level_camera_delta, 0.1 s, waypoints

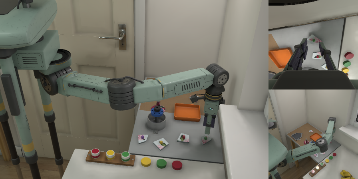R 302 810 980, 0 100 0, -31 0 -95, 38. Base. Camera 883, 0 54 84, 100 0 0

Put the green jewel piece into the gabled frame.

R498511499499498501483 B500500500
